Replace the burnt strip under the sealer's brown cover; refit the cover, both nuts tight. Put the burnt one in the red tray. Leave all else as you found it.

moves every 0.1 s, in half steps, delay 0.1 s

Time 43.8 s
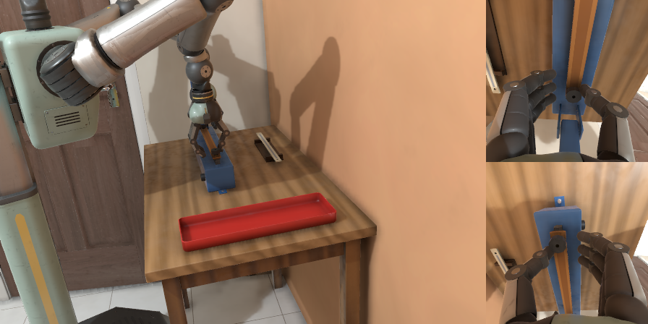C522 R465611549501600500403501477037t500470645i523524647m500525646r477525647e482500488 L456610614500600500403500477036t500529645i523475646m500475647r477475647e395512646

hold
R497498509t500509498 L498496489
R499498534t500509498 L496496463t500493499
R510498544 L483496452t500494499
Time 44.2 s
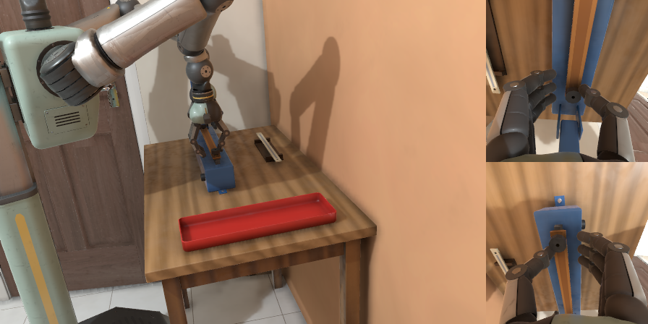C522 R465611550500600500403500477034t500473645i523524647m500525646r477525647e482500489 L455610613500600500403500477034t500527644i523475646m500475647r477475647e395512646

R533498533t500499500 L462500468t500501501e495496502
R541498504t500495501 L456500498t500504501
R529498465 L467498533
R519500439t500496501e504498444 L475500559r500505499
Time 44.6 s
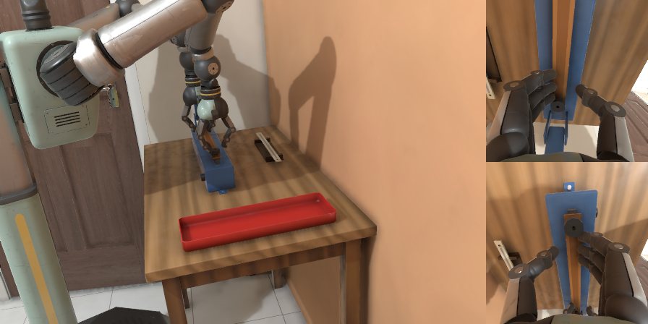C522 R470610556500600500403500477030t500477644i523527647m500525646r477525647e482501493 L450610607501600500403501478031t500523644i523475646m500475647r477470647e394511646

R519500426i500490498e504498434 L476500570r500512498
R502500437i500490498e501498448 L494500561r500512498
R466500465i500497499m500489499 L532502536m500512498r500504499
R446500496 L549502506r500500501
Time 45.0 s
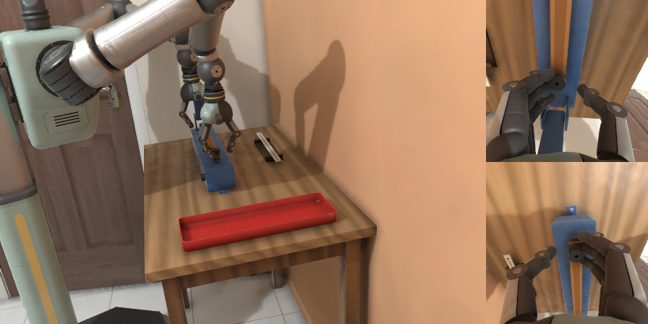C522 R472610543500600501403500478038t500474645i523525646m500529647r477529647e483500480 L448609619501600500402501478038t500526645i523471647m500470647r477475646e387511652

R457498532i500501500m500498500 L539500467m500502500r500498501
R484498539 L508498458
R507496515m500501500 L487494483m500499500
R520496492t500506499 L475494506t500495499e484492509
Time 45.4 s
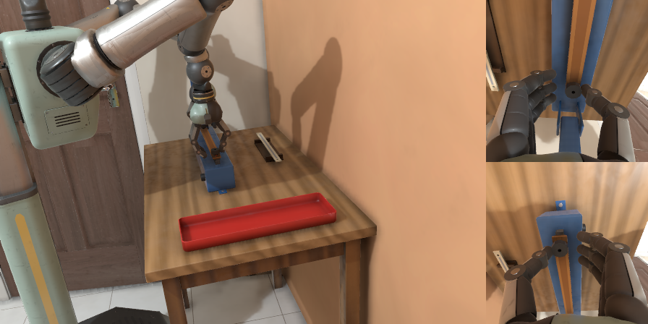C522 R465610547501600500403501478037t500469645i523524646m500524646r477525647e482500487 L455610615500600500403500477037t500531645i523475647m500476647r477476647e394512647

R512496489 L481496506
Rt500501500 Lt500499500
hold
hold
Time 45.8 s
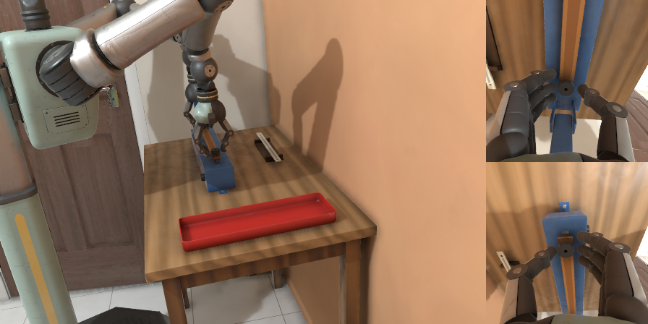C522 R468610546500600500403500477033t500474645i523524646m500525647r477525647e483500484 L452609616501600500403501477034t500526645i523475646m500475646r477476647e391511649

hold
hold
R498496499t500501500m500499500r500499500 L498496499t500499500i500501500m500501500r500502499
Rt500505500i500496500m500495500r500495500 Lt500495500i500505500m500504500r500506499
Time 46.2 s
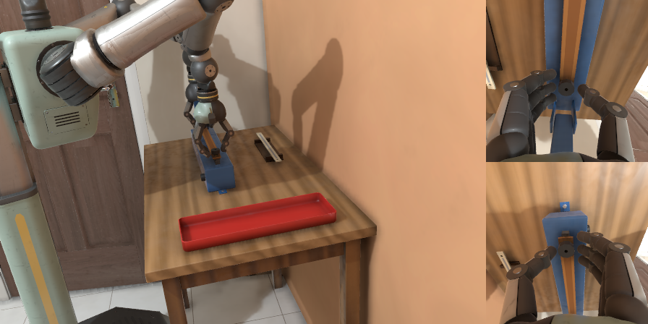C522 R468610546500600500403500477033t500474645i523524646m500525647r477525647e483500484 L452609616500600500403500477034t500527645i523475646m500475646r477476647e391511649

Lr500506500
R498500499t500505500m500495500r500495500 L498500499t500495500i500505500m500504500
Rt500505500i500496500m500495500r500495500 Lt500495500i500505500m500504500r500504500
Rt500500501i500496500r500495500 Lt500495500i500505500m500504500
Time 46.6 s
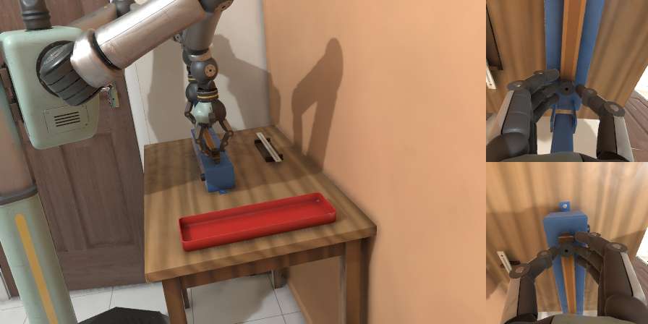C522 R468610546500600500403500477024t500478645i523521646m500520647r477521647e482500484 L452609616500600500403500477025t500522645i523480646m500479646r477481647e391511649

Rt500499500i500496500m500499500 Lm500504500
Rt500503499i500501500m500499499r500500499 Lt500498499i500500499m500501500
R499492497t500507498i500500499m500498499r500499499 L498492499t500495498i500500499m500503499r500502499
R499484497t500510497i500499499m500496499r500498499 L498482499t500493497i500501499m500504498r500504499
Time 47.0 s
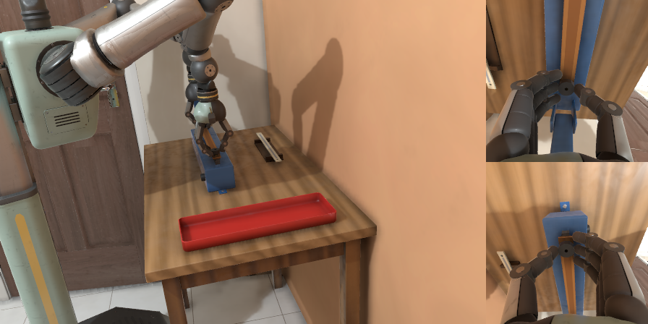C522 R468610546500600500403500477023t500478645i523518646m500519647r477517646e482500484 L452609616500600500403500477023t500520645i523483646m500479647r477483646e391511649

R498476499 L498474499m500505498r500503499
R494474500m500493498r500497499 L494474498t500493498i500503500m500507498r500503499
R479480506i500498500m500491497 L475480493500504500500
R460488512e492488523 L453488490500510500500t500495499m500508498r500502500
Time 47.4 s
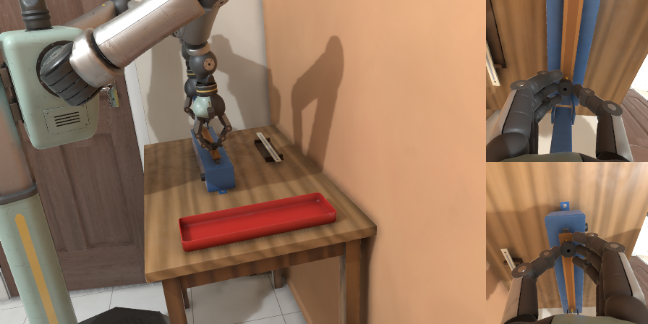C522 R468605546500600500403500478021t500482644i523517645m500521647r477515645e481498483 L451604616501600500403501478021t500517644i523485646m500478647r477486645e390509649

R438494519r500499500e490488541 L431496485500536500500m500509498
R421498526i500499500e492492554 L421502483500566500500i500501500
R412504529e491498569 L427506484500582500500r500501500
R409512530e488504578 L439510486500590500500t500494498i500501500r500501500
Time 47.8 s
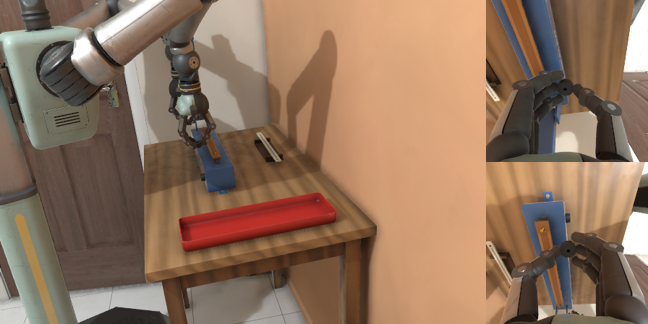C522 R454604551501600500403501477021t500482644i523515645m500520647r477514645e480495491 L437604613501600500401501512021t500518644i523486646m500479647r477488645e382507653

R411520531e484510583 L445514487500592500500
R416526530e484518583 L447516488502590501500
R425542527501500503500e482532585 L450524487502590501500
R438558521 L450538487499588502500
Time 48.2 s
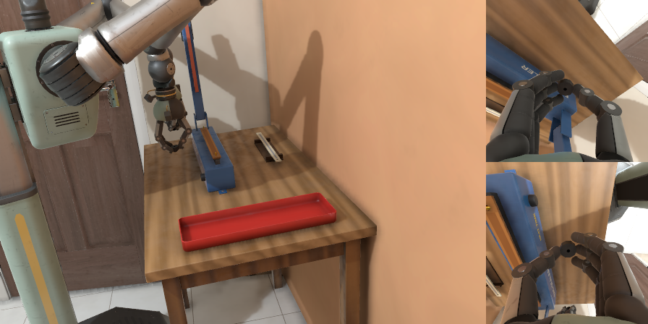C522 R435610558501600500403501477021t500482644i523515645m500520647r477513645e476497509 L425608610501600501432500573021t500517644i523487646m500479647r477489645e376506655

R458572513 L458564488499576502500i500501500m500510497r500501500
R478580507 L469584492500556500500e518546508
R493572502 L483586494500532500500e523550506
R499558497 L495572496e525548500
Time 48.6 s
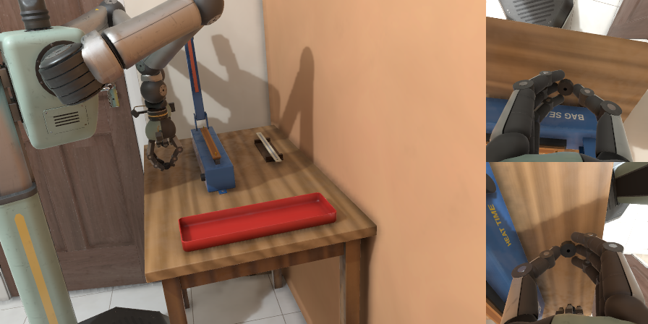C522 R427626561500600500403500477021t500482644i523515645m500520647r477513645e474508524 L416623608500600500476500597021t500517644i523487646m500479647r477489645e377513657

R499544496 L498554495e519538500
R499530497 L499536497t500495499m500509498e513526498
R499512497 L499518497i500499500m500508498r500499500
R497502497 Lt500496499
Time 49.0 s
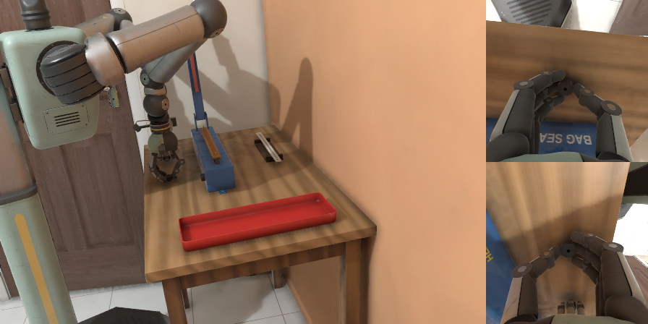C522 R428635561500600500403500477021t500482644i523515645m500520647r477513645e474517528 L416634608500600500478500597021t500518645i523488645m500479647r477490645e381521657

Lt500496499m500507498
R499500497 Lt500497499i500498500m500506498r500499500
Rt500504499m500492498 Lt500498500m500505499
R501498498t500501500m500497500 Lt500499500i500500501m500502500
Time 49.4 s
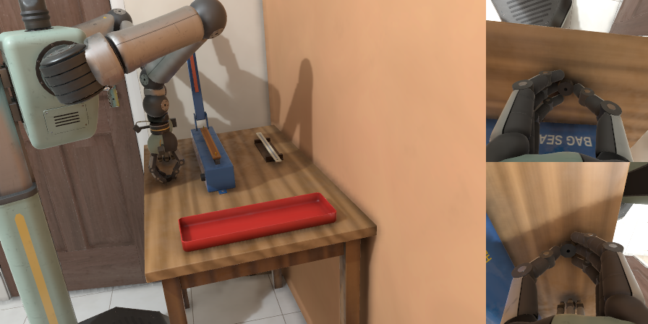C522 R427635561500600500403500477020t500482644i523515645m500520647r477513645e474517528 L416634608500600500478500597021t500518645i523486646m500479647r477489645e382521657

Rt500499500m500501500 L499496497t500500499i500501500m500499500
R499498497i500501500r500501500 Lt500500499i500501500
R499498497t500499500i500502500m500501500r500502500 Lt500501500i500499500m500499500r500499500
Rt500499500 L501498498i500498500m500499500r500498500
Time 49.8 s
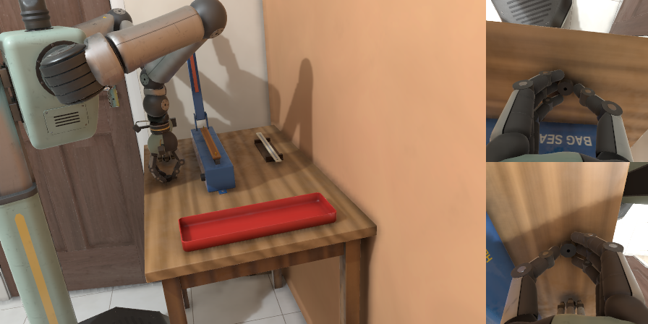C522 R427635561500600500403500477024t500481644i523516645m500522647r477514645e474517528 L416634608500600500477500597024t500519645i523487646m500477647r477488645e381521657

R499496497t500497500i500504500m500503500r500504500 L501496498t500504500i500496500m500497500r500496500
R499488497t500493500i500508501m500506500r500509501 L499486497t500507500i500491500m500494500r500490501
R499478497t500490500i500511501m500508499r500512501 L499478497t500510500i500488500m500492499r500486501
R499470497m500505499r500511501 L499470497t500511500i500487501m500491499r500485501
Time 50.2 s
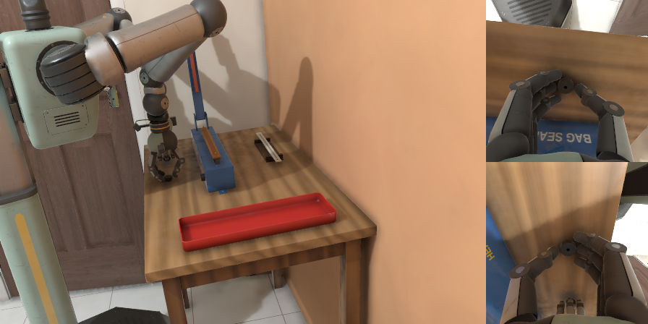C522 R427633561500600500403500477031t500477645i523521646m500525647r477519646e474516528 L416632608500600500477500597031t500523645i523481646m500474647r477482646e381520657

R501464498 L499464497500504500500i500490501m500494500
R504448495i500503500e500456477 L503450497500520500500m500498500
R505430491 L509438492500538500500i500497500m500501500
R515416488 L520428486500556500500
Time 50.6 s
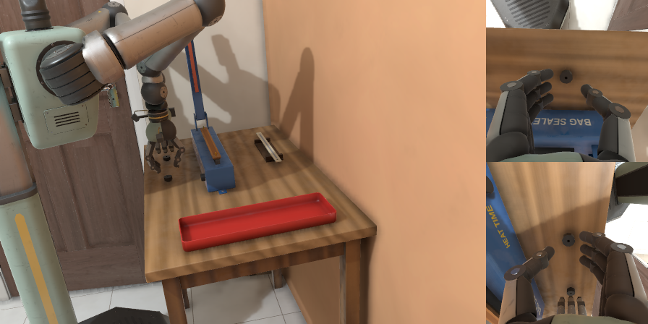C522 R428623561500600500403500477041t500470645i523528646m500529646r477528646e474509524 L417623608500600500488500599047t500532645i523470647m500467647r477470647e379515657

R527410484 L532424481500568500500r500499500e509446474
R546414476 L550432477500576500500e522446467
R565428471 L560450472500578500500e536460462
R579450468 L574470470501576498500e551476456
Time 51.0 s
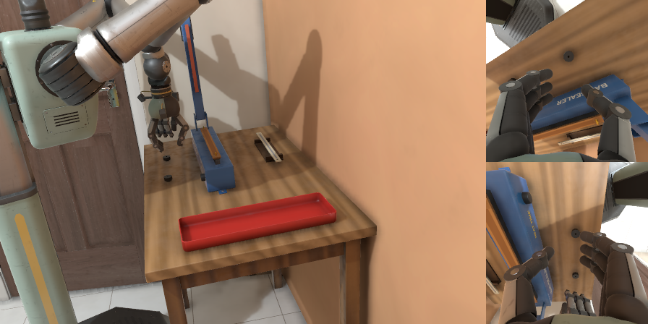C522 R435605557500600501403500477041t500470645i523529646m500529646r477528646e475496510 L425608604500600500539500592046t500533645i523469647m500469647r477469647e380504653

R589468467498500499500 L582486469501576498500
R594482467 L582498469500572500500
R591490468e509502431 L578502470500566500500
R582494469e506502441 L570502473501560498500
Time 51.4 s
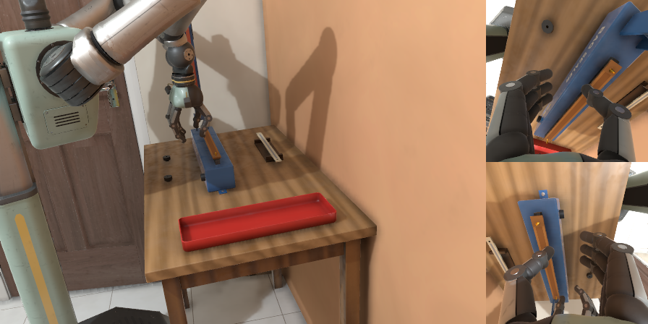C522 R455599550499600500403499477041t500470645i523529646m500529646r477528646e478493490 L443606598500600500582501558046t500533645i523469647m500469647r477469647e392500643

R570492473e505504455 L558502478501550498500
R553494480e504504470 L544500483501538498500
R538496488 L532500488501528498500
R519498494 L515500494501514498500
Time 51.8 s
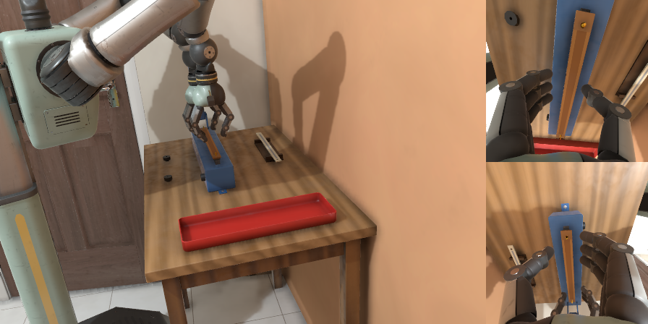C522 R470598545499600500403499477041t500470645i523529646m500529646r477528646e479493479 L456606593500600500596500526046t500533645i523469647m500469647r477469647e402499633

hold
hold
hold
hold
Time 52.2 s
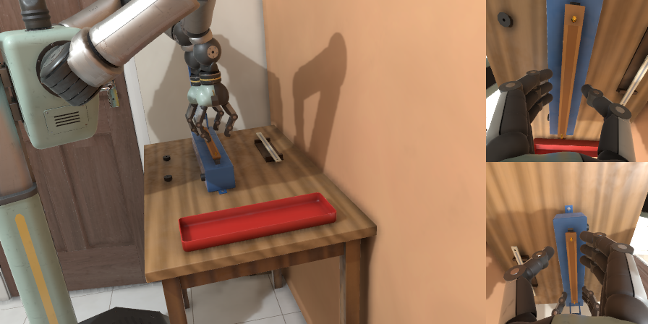C522 R471598544499600500403499477041t500470645i523529646m500529646r477528646e479494477 L457607593500600501597500523046t500533645i523469647m500469647r477469647e403499631

hold
L498510499498502499500t500496500i500504500m500504500r500503500
L498522499t500493500i500507500m500507500r500507500
L498526499t500490500i500510500m500510500r500510500
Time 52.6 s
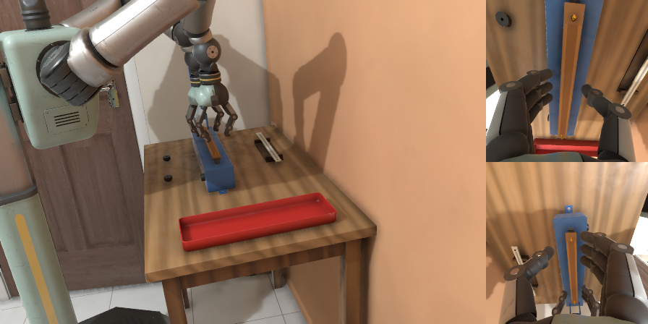C522 R471598544500600500403500477041t500470645i523529646m500529646r477528646e479494478 L457608593500600500598500522044t500532645i523470647m500470647r477470647e403500631

L498522499t500489500i500511500m500511500r500511500
L498518499t500496499i500502499m500502499r500502499
L498514499t500499500i500501500m500501500r500501500
Lt500498500i500502500m500502500r500502500
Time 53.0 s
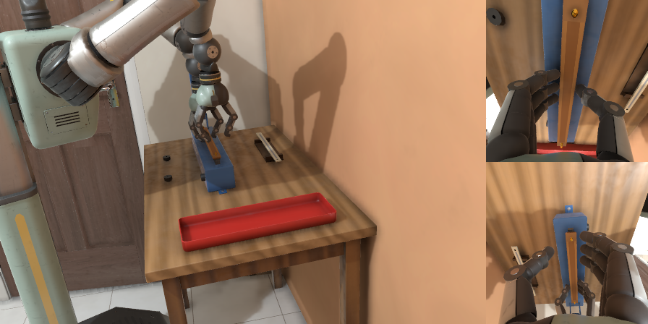C522 R471598544500600500403500477041t500470645i523529646m500529646r477528646e479494478 L457613593500600500598500522026t500523645i523479646m500479646r477479646e405503632

Lt500498500i500501500m500501500r500501500
L497498501t500493498i500503499m500504499r500503499
Lt500500501i500502500m500502500r500502500
Lt500497499
Lt500493498i500504499m500504499r500504499
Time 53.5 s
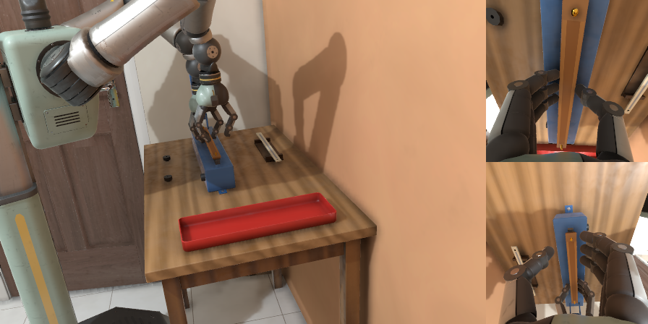C522 R471598544500600500403500477041t500470645i523529646m500529646r477528646e479494478 L457614593500600500598500522024t500522645i523480646m500480646r477480646e405504632

Lt500487495i500506498m500506498r500506498
hold
Lt500488496i500507498m500507498r500506498
hold
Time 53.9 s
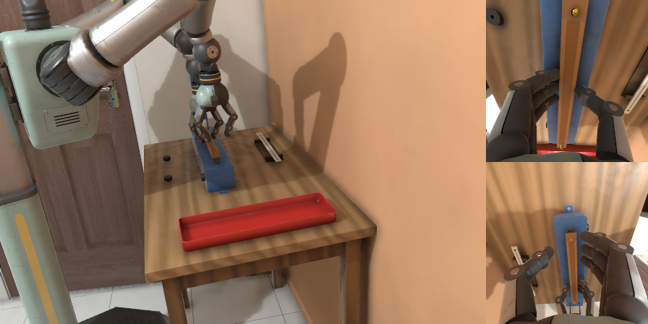C522 R471598544500600500403500477041t500470645i523529646m500529646r477528646e479494478 L457614593500600500598500522021t500520644i523481646m500481646r477481646e405504632

L498496499
R498498499501500498500 L498490499
L498482499
L497474501
L496472501
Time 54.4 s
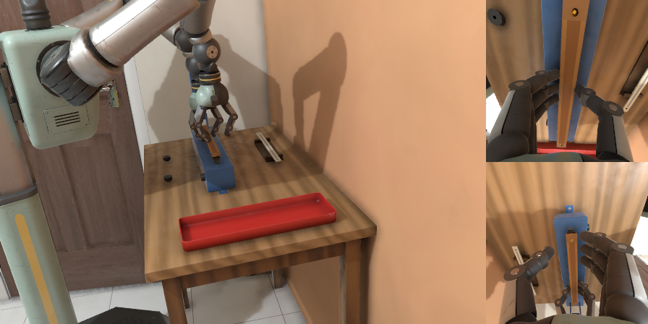C522 R471598544500600500403500477041t500470645i523529646m500529646r477528646e479494477 L457611593501600500598499522021t500520644i523481646m500481646r477481646e405503632

L496472499
R497498503 L496474499e494482494
R492498512 L482484498
R487498525 L461492497
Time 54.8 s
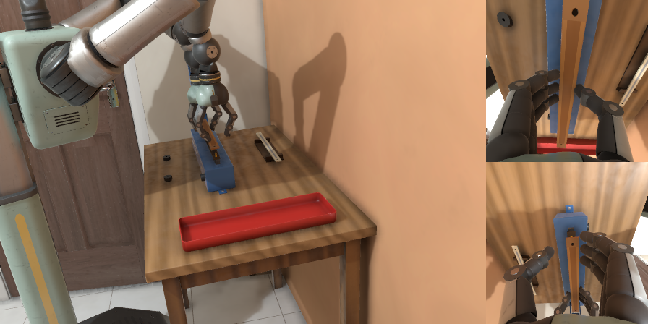C522 R471598545500600500403500477041t500470645i523529646m500529646r477528646e479494478 L457606593501600500598499522021t500520644i523481646m500481646r477481646e403499631

R480498546 L436496501
R472500562 L413496506
R470512570 L402496521499502502500
R471522572e495512581 L402498534e437490548
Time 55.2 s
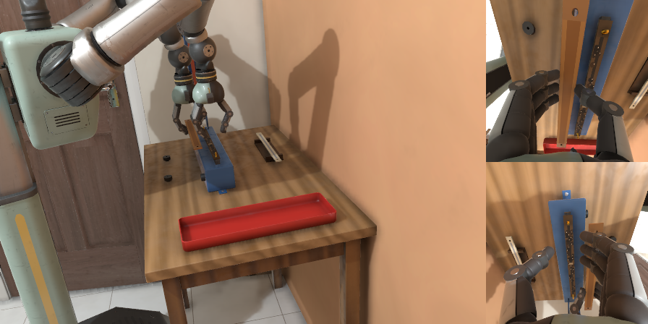C522 R467598555500600500403500477041t500470645i523529646m500529646r477528646e479494487 L442605593501600500598499522021t500520644i523481646m500481646r477481646e396497637

R477534562e496518575 L407500542e431494548
R484538545 L418500542e432500544
R490534528 L436500533e443504536
R492528516 L454500524e457504526
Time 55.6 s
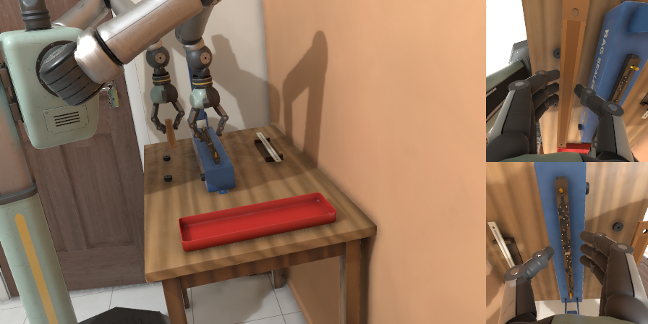C522 R463606568501600500403501477041t500470645i523529646m500529646r477528646e478497503 L423605602500600499598500521021t500520644i523481646m500481646r477481646e381496648

R497514508502500501500 L475500511
L491498501
hold
hold
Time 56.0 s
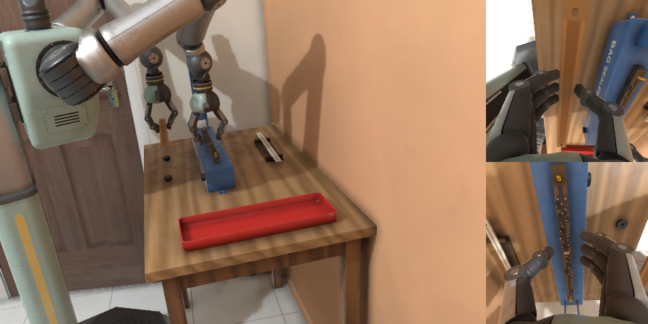C522 R463608570500600500403500477041t500470645i523529646m500529646r477528646e478500507 L418606605500600499598500521021t500520644i523481646m500481646r477481646e375496651

hold
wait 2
R499500496
hold
hold
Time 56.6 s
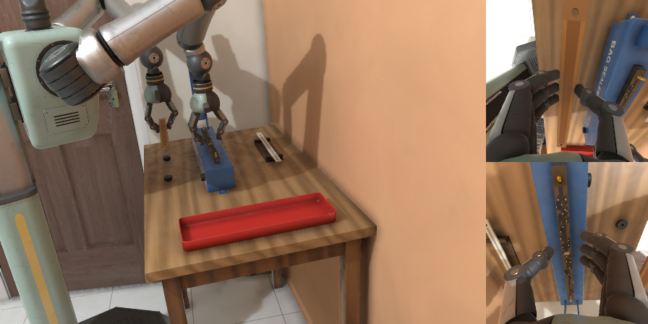C522 R463608569500600500403500477041t500470645i523529646m500529646r477528646e478500506 L418606605500600499598500521021t500520644i523481646m500481646r477481646e375496651

R499498497
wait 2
R501510498t500503500i500497500m500497500r500497500
R503520499t500506500i500494500m500493500r500494500
R502524501t500510500i500490500m500490500r500491500
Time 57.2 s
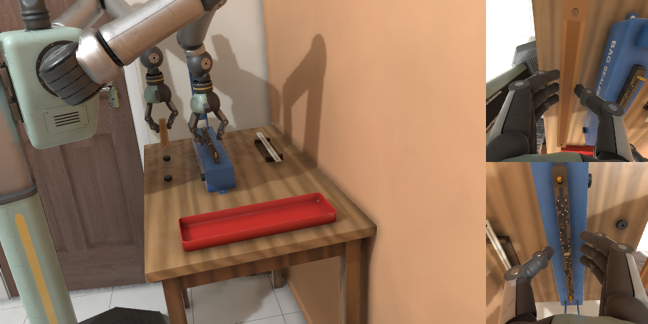C522 R463609569500600500403500477041t500470645i523528646m500529646r477528646e479500506 L418606605500600499598500521021t500520644i523481646m500481646r477481646e375496651

R500522500t500511500i500489500m500488500r500489500
R498518499500500500500t500501500i500499500m500499500r500499500
R499512497t500506498i500498499m500497499r500497499
R499506497t500501500i500499500m500498500r500499500
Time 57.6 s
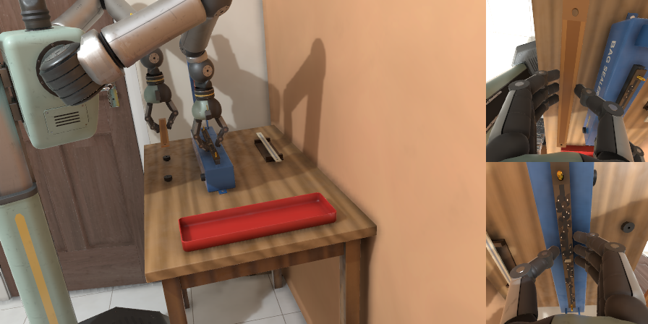C522 R464614570500600500403500477021t500479645i523519646m500518647r477518646e480504508 L419606605500600499598500521021t500520644i523481646m500481646r477481646e375496651

Rt500504500i500496500m500495500r500496500
Ri500497501r500497501
Rt500503500i500496500r500497500
Rt500503499i500499500m500499499r500499500
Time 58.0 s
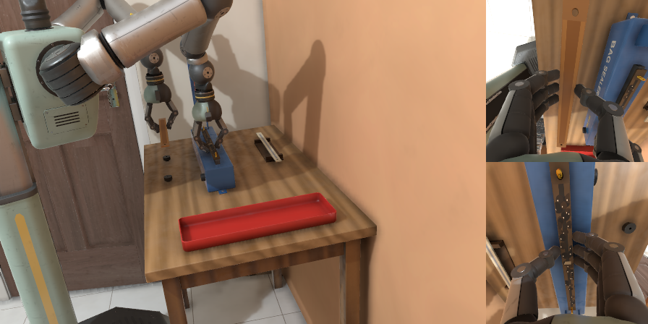C522 R464615569500600500403500477018t500481645i523517647m500516647r477517647e480504508 L418606605500600499598500521021t500520644i523481646m500481646r477481646e375496651

Rt500508497i500498498m500496498r500497498
Rt500511495i500496498m500494498r500496498
hold
Rt500511496i500494498m500493498r500495498
hold
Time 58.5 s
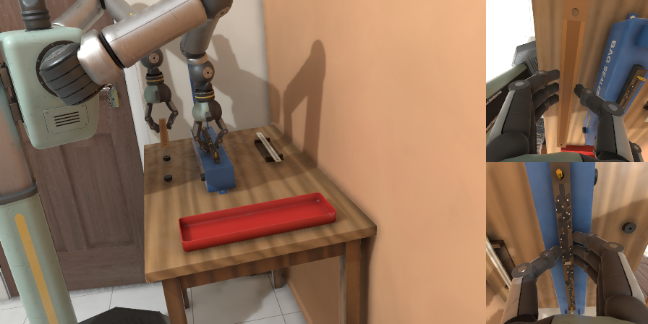C522 R464615569500600500403500477016t500483644i523517646m500516646r477516646e480504508 L418606605500600499598500521021t500520644i523481646m500481646r477481646e375496651

R499496497
R499490497
R499482497
R499476497
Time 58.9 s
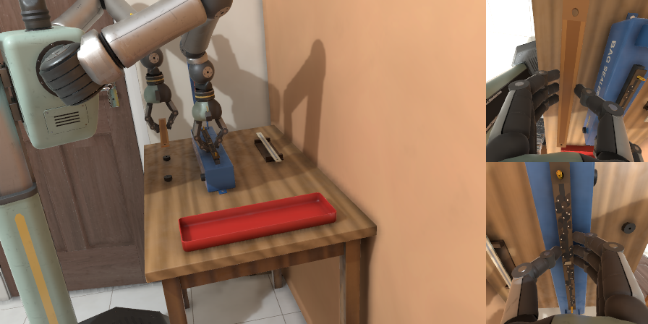C522 R464615569500600500403500477015t500483644i523516646m500516646r477516646e480504508 L418606605500600499598500521021t500520644i523481646m500481646r477481646e375496651

R498472499
R498470499
R499474497
R499484497
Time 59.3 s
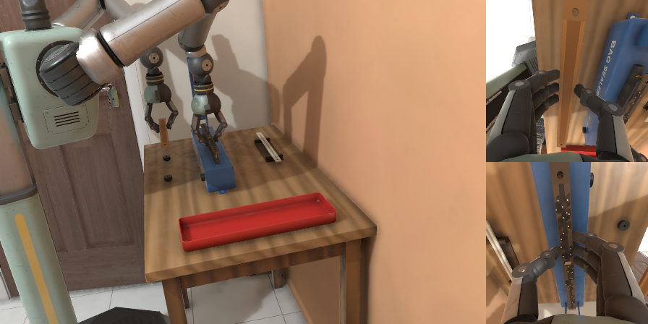C522 R464609569500600500403500477015t500483644i523516646m500516646r477516646e479501506 L418606605500600499598500521021t500520644i523481646m500481646r477481646e375496651

hold
hold
hold
R507498479500494500500
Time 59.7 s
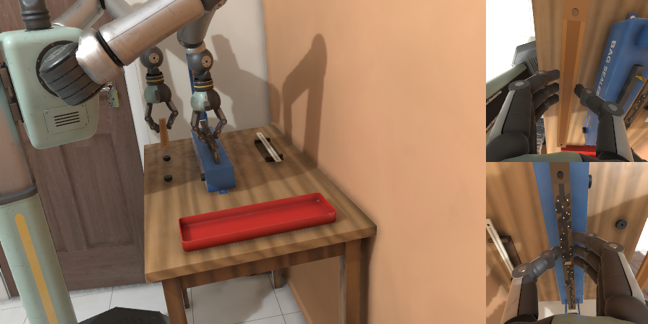C522 R464607569500600500403500477015t500483644i523516646m500516646r477516646e479500506 L418606605500600499598500521021t500520644i523481646m500481646r477481646e375496651

R517498455500490500500e507492462
R528498431500486500500e511488438
R536498413500480500500e513492420
R539496405500478500500e510496408
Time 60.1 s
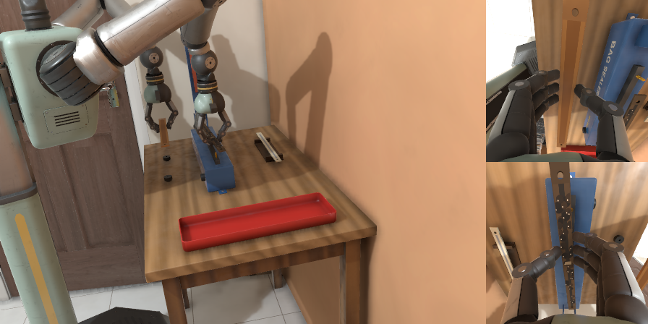C522 R468607558500600500405500469015t500483644i523516646m500516646r477516646e480498498 L418605605500600499598500521021t500520644i523481646m500481646r477481646e375496651

R539496404500478500500e508502403
R539496404501478498500e510524396
R539498404501476498500e508538391
R542500402498472499500e502542391 L498500499
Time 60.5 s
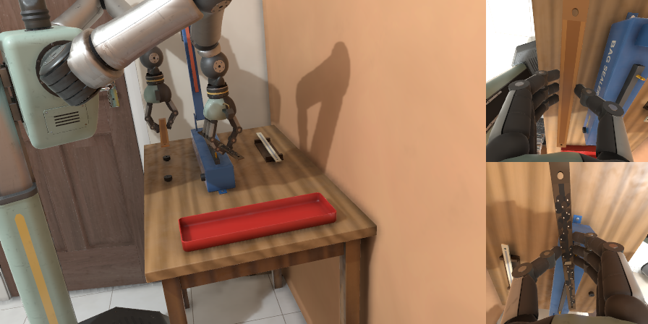C522 R477607538500600501412501453015t500483644i523516646m500516646r477516646e482499475 L418606605500600499598500521021t500520644i523481646m500481646r477481646e375496651

R544502403498468499500
R545508406498460499500
R546512410498450499500
R546516416498444499500
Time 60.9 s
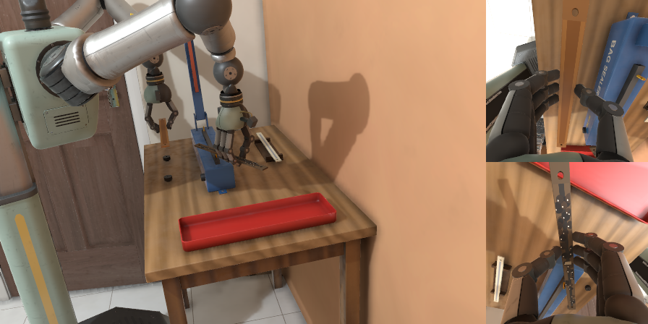C522 R487608517500600500428500431015t500483644i523516646m500516646r477516646e480507452 L419606604500600499598500521021t500520644i523481646m500481646r477481646e375496651

R545520424499440497500i500495499m500492498r500495499
R545524431499438497500
R540524438498438499500e486536459
R539522442498438499500
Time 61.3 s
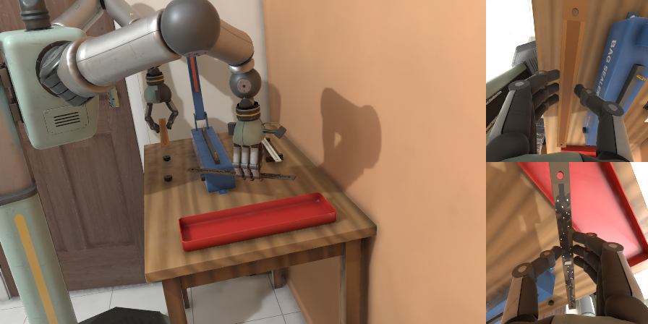C522 R497613501500600500465500406015t500483644i523516646m500516647r477516646e475514437 L419606604500600500598500521021t500520644i523481646m500481646r477481646e375496651

R540526440498438499500e486538466
R538538443501442498500e488538473
R533554448501448498500e492538480
R522558465499464497500e499536489
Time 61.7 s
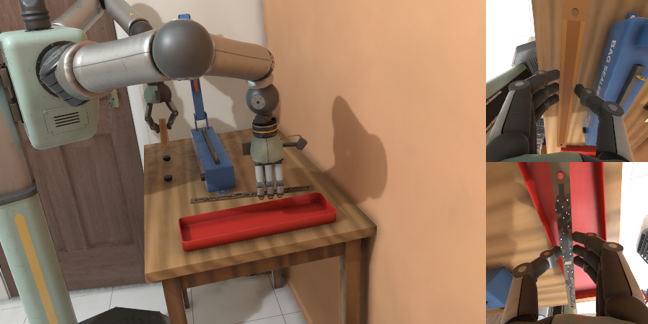C522 R505621488500600500509500400015t500483644i523516646m500516647r477516646e472523429 L419606604500600500598500521021t500520644i523481646m500481646r477481646e375496651

R510558482498480499500e508536503
R501546496500492500500e509524510
R497530501e505516504
R497512501
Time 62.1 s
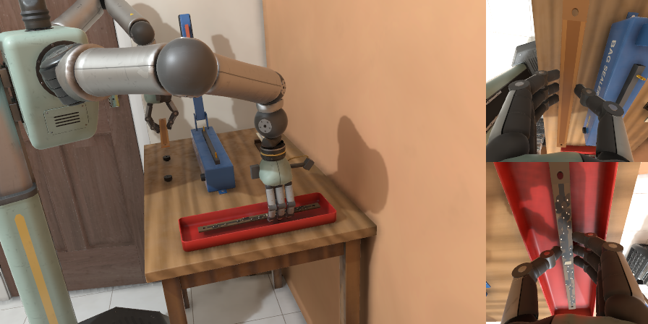C522 R508633484499600500522500403015t500483644i523516646m500516647r477516646e472530428 L419606604500600500598500521021t500520644i523481646m500481646r477481646e375496651

hold
hold
hold
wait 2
R497496503
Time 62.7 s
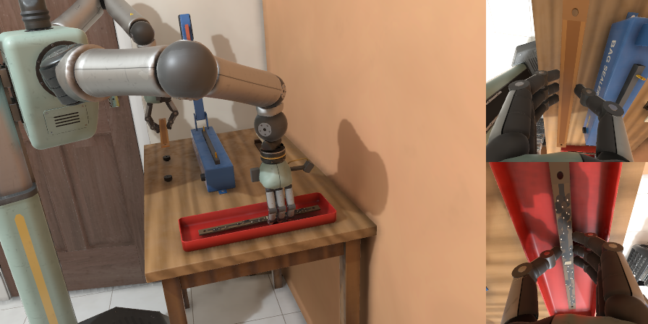C522 R508634484500600500522500402015t500483644i523516646m500516647r477516646e473531428 L419606604500600500598500521021t500520644i523481646m500481646r477481646e375496651

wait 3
R497496501t500505498i500498499m500496498r500497499
Rt500500499i500499500m500499500r500499500
R497496501t500499500i500501500m500501500r500501500
Ri500501500
